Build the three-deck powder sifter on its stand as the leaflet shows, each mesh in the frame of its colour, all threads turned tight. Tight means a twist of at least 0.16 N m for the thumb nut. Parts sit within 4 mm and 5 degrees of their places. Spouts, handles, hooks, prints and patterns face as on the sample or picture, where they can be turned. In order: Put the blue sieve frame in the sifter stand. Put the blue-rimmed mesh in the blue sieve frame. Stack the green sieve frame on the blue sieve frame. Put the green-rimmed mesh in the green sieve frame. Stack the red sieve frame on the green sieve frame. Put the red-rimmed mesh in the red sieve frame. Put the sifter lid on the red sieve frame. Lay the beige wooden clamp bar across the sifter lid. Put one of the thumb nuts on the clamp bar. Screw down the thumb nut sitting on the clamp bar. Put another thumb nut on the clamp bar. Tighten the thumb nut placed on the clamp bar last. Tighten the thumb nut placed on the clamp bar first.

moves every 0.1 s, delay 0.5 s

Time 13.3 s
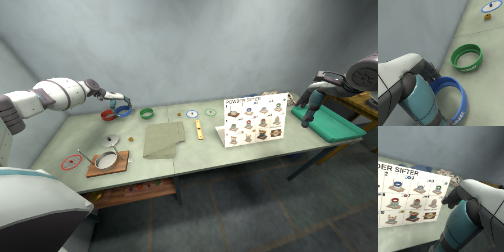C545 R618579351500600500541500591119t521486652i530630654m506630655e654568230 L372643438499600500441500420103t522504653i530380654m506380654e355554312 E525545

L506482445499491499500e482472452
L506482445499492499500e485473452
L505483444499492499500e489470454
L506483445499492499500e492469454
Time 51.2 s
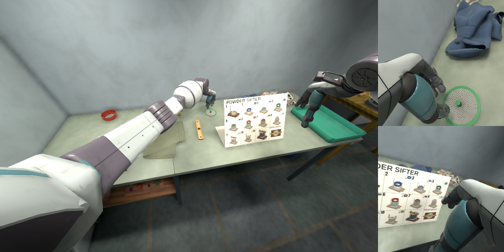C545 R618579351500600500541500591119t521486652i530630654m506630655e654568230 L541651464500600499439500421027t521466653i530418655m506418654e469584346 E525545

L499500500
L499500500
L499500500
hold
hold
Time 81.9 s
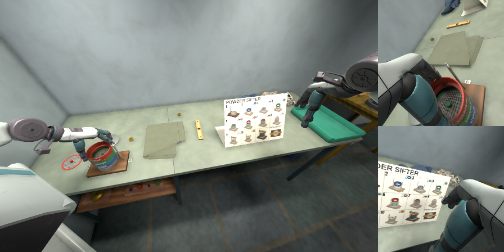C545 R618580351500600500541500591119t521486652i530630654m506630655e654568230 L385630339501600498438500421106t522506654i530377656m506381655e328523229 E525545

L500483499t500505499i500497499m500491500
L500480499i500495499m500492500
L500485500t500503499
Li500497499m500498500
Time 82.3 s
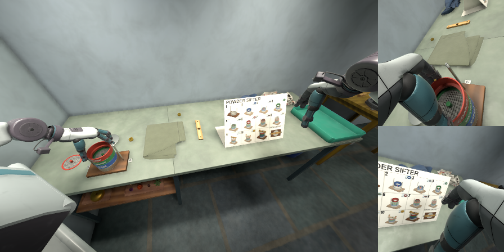C545 R618580351500600500541500591119t521486652i530630654m506630655e654568230 L385630339501600498438500421109t522508654i530376655m506380655e328522229 E525545

L500500501
hold
hold
hold
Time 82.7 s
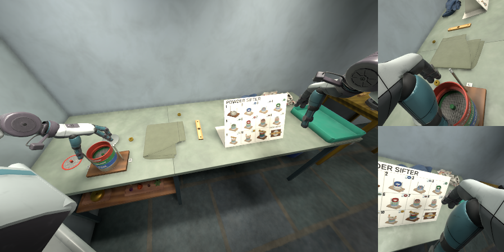C545 R618580351500600500541500591119t521486652i530630654m506630655e654568230 L385623339501600499438500421119t522512652i530372654m506371655e329521226 E525545

hold
L499492500t500494501i500501500e500503495
L497484500t500491502i500504501m500504500
L489478500500498500500t500489501i500507500m500507500
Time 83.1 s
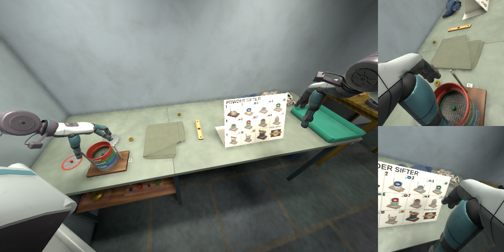C545 R618580351500600500541500591119t521486652i530630654m506630655e654568230 L385623339501600498438500421119t522514652i530372654m506370655e329521226 E525545

L479479500500496500500t500489500i500507499m500510500
L469485501500494500500t500489500m500511500
L464494502500493500500t499489500i500506499m500511500
L462500501499492500500t499489500i500508500m500511500
L461502501500492500500t500489500i500510500m500511500e502503488
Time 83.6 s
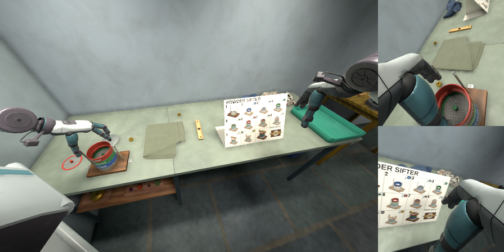C545 R618580351500600500541500591119t521486652i530630654m506630655e654568230 L384619339501600498439500421112t522507653i530378656m506372655e329521224 E525545

L462504501500492501500t500489500i500511500m500511500e502505489
L463507501500492501500t500490500i500511500m500511500e501505492
L464510501500492501500t500491500i500511500m500511500e500503495
L464513501501491501500t500492500i500511500m500512500e500502497
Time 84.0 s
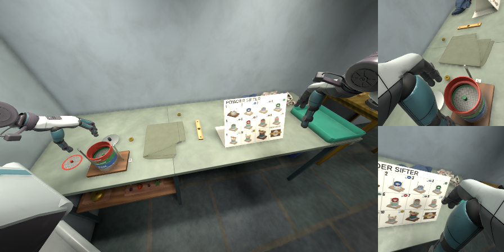C545 R618580351500600501541500591119t521486652i530630654m506630655e654568230 L372614339502600499446500416088t521494653i530385655m506385655e330520218 E525545

L465518501500491501500t500492500i500511500m500512500e500503500
L467521501500492501500t500492500i500511500m500512500e499504502
L470523501500492500500t500491500i500511500m500506500
L471524501501492501500t500497500i500505500m500505500
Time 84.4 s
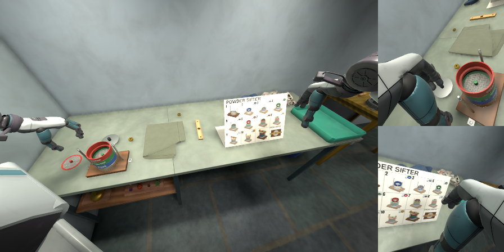C545 R618579351500600501541500591119t521486652i530630654m506630655e654568230 L357615339502600498455499411061t521481653i530399655m506399655e330522213 E525545

L472527500501492501500t500497500i500504500m500504500
L474527501500493501500t500500499m500502500
L477530501500493501500t501494499i500505499m500502499
L481532501500493501500t500498500i500501500m500501500
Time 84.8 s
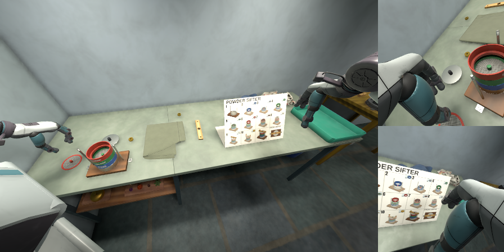C545 R618580351500600500541500591119t521486652i530630654m506630655e654568230 L343623340501600499466499406038t521472653i530413655m506414655e330524213 E525545

L486535500501494501500t500497499i500502499m500502499
L492535500501495501500t500502500i500498500m500500501
L497531500500496501500t500501500m500499500
L498523500t500501501i500498501m500499500
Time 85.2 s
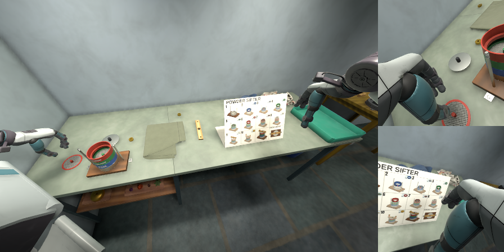C545 R618580351500600501541500591119t521486652i530630654m506630655e654568230 L332634340501600499476499403029t521468653i530418655m506418655e329527215 E525545

L500512500
L500504500
L501500500501499500500
hold
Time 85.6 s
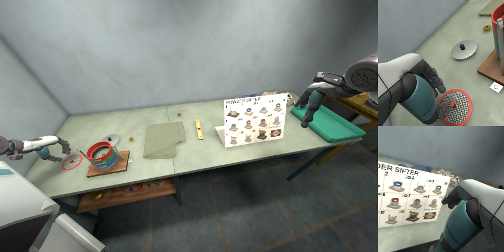C545 R618580351500600500541500591119t521486652i530630654m506630655e654568230 L327648340501600500484500401026t521465652i530420654m506419655e328531220 E525545

L500500500500500500500
L500502500
L500507500
L501512500
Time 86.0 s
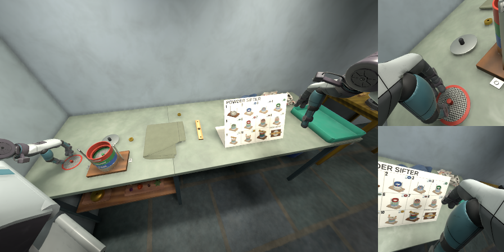C545 R618580351500600500541500591119t521486652i530630654m506630655e654568230 L327652340500600500486500401027t521466653i530418655m506418654e328532224 E525545

L501515501
L500514501
L500511500
L500506500
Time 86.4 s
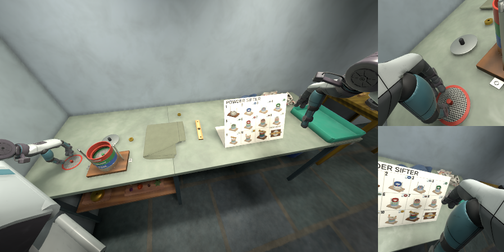C545 R618580351500600500541500591119t521486652i530630654m506630655e654568230 L327653340500600500486500401027t521466653i530418655m506418654e328532224 E525545

hold
hold
L500500500
hold
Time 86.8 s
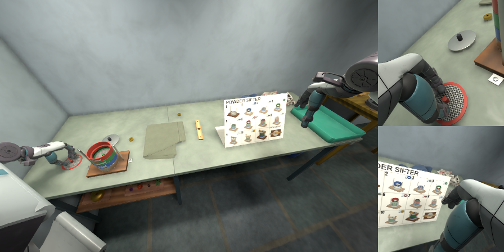C545 R618580351500600500541500591119t521486652i530630654m506630655e654568230 L327658340500600500486500401027t521466653i530418655m506418654e328534226 E525545

Lt500498500i500503500m500501500
Lt500495500i500506500m500505500
Lt500495500i500506500
Lt500495500i500506500m500505500
Lt500496500i500506500m500505500
Lt500496500i500506500m500505500
Lt500496500i500507500m500505500
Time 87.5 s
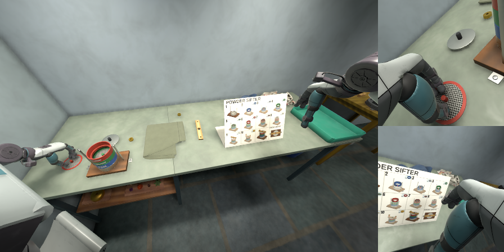C545 R618580351500600500541500591119t521486652i530630654m506630655e654568230 L327659340500600500486500401027t521466653i530419655m506418654e327535227 E525545

Lt500495500i500507499m500505500
Lt499500500i500501499m500505500
Lt500500499m500505500
Lm500505500
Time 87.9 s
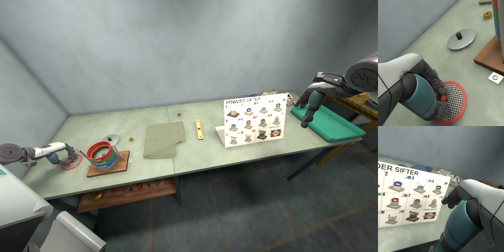C545 R618580351500600500541500591119t521486652i530630654m506630655e654568230 L327659340500600500486500401014t522460653i530426655m506424654e327535227 E525545

Lt501494499i500505499m500499500
Lt501491498i500507498m500499499
Lt501488497i500509497m500500498
L500499500m500501499
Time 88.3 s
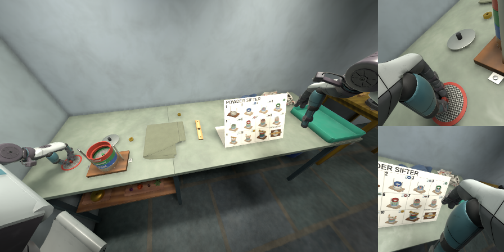C545 R618580351500600500541500591119t521486652i530630654m506630655e654568230 L327659340500600500486500401007t521458654i530430656m506430654e327535227 E525545

L500491500
L500481500500501500500
L503466499500503500500t503492498i499508498
L507454499500505500500t501496499
